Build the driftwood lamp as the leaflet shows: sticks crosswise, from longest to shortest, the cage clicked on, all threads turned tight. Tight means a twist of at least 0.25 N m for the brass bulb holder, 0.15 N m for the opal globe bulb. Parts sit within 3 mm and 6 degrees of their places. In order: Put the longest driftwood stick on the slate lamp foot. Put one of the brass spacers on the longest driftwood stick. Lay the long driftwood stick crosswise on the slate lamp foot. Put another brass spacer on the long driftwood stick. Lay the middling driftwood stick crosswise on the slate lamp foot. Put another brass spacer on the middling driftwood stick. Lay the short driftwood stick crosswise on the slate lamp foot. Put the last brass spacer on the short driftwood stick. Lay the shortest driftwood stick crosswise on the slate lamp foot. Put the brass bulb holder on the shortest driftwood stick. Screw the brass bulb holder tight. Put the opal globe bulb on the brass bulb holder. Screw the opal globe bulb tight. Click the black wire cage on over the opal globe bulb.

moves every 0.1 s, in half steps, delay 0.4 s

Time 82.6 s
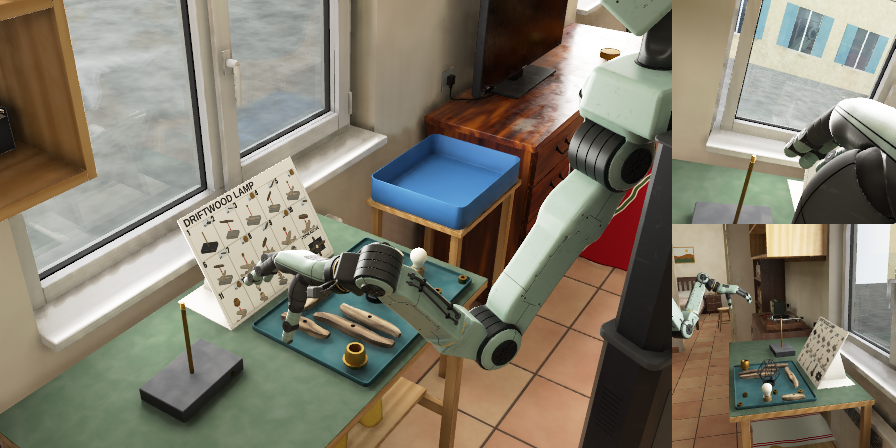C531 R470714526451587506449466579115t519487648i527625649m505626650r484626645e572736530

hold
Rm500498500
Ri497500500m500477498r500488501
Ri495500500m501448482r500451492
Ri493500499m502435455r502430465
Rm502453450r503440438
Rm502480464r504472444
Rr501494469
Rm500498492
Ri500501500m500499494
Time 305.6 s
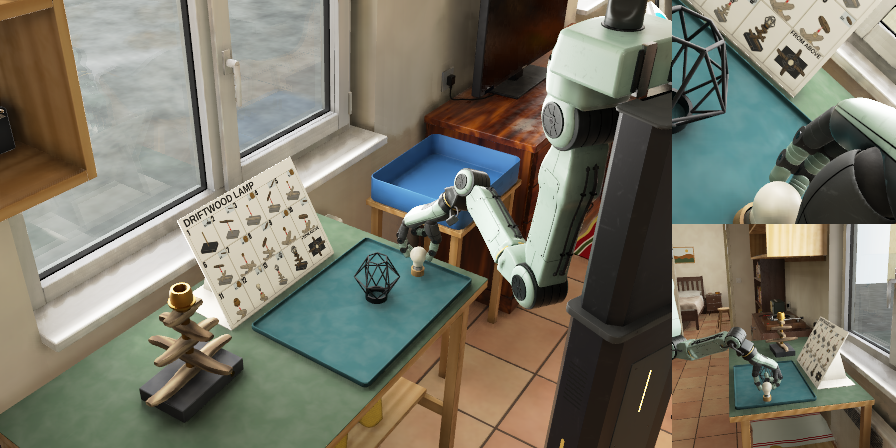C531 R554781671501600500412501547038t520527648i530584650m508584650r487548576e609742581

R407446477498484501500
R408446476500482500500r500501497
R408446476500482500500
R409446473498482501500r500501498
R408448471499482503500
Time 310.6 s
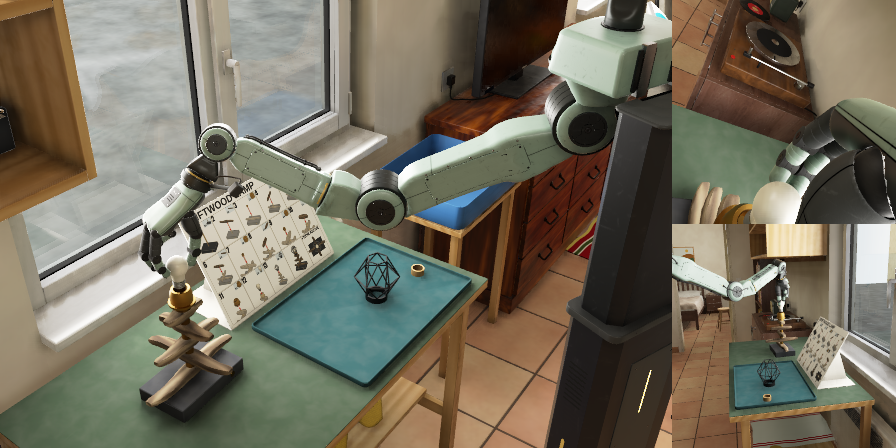C531 R419718566500600500415500448037t520527648i530584650m508583649r487552567e522689579

hold
hold
R500502500500516500500
R500502500500534500500
R500502500502554499500
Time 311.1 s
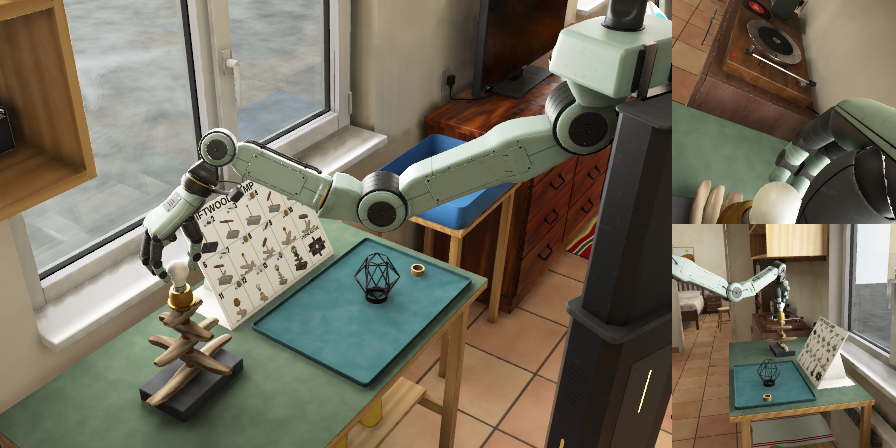C531 R419720566500600500415500448037t520527648i531583650m507583650r487552567e523690579

R500502500502568499500
R498502501500576500500
R498502501500578500500
R498502501502578499500
R498502501503576498500
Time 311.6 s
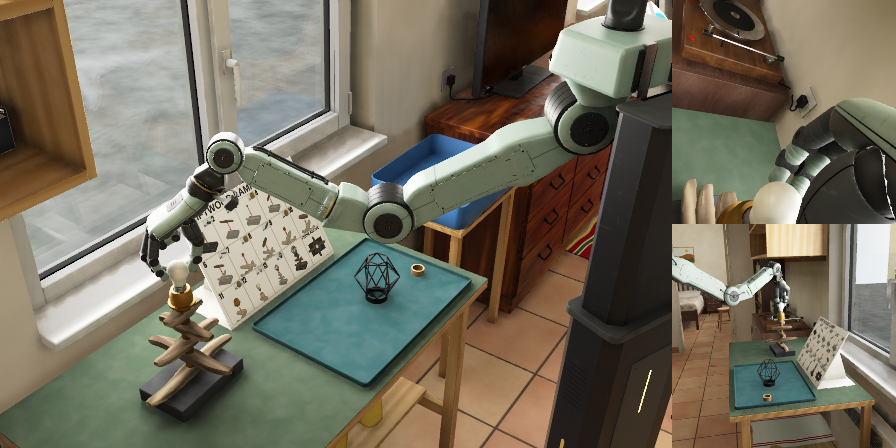C531 R419720566501600500403501476037t519527648i531583650m507583650r487552567e526694576

R498502501502576499500
R498502501503578501500
R498502501503572501500
R498500501502564499500
R499500503502558499500t502510498i499497499m500497499
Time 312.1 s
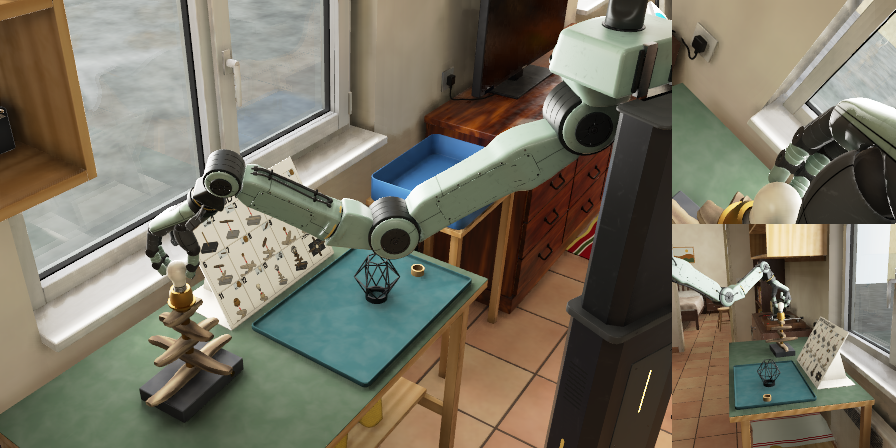C531 R419720566501600499409501541037t519527648i531583650m507583650r487552567e527696565

R499500503502548499500t501504500i500499500m500499500
R498500501502534499500t501500500i500501500m500501500
R498500501502508499500t501500500
R500500500500478500500t501500500i500502500m500501500
R501502502500460500500t501500500m500501500
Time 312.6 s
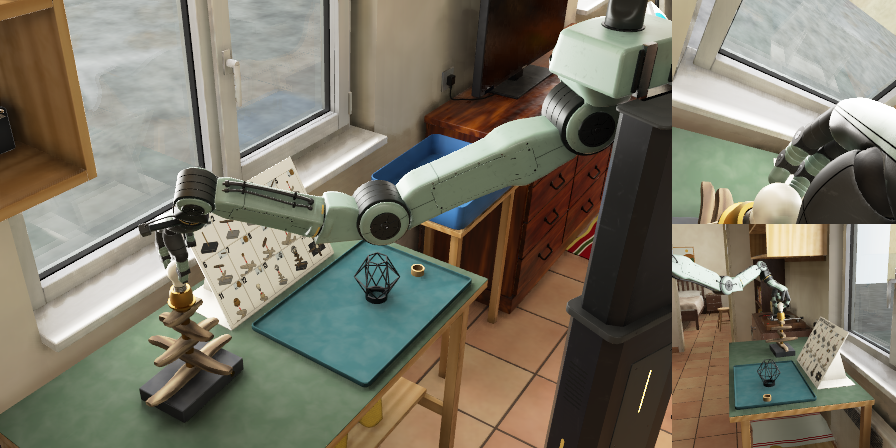C531 R419720566499600499456501590037t518526648i531582649m507582649r487552567e520682556

R501500502500450500500t500498500i500503500m500503500
R501500502500446500500t499497500i500503500m500504500
R501500502500438500500m500503500
R500500500500430500500
R500500500498424501500t500501500i500502500m500501500r500498505
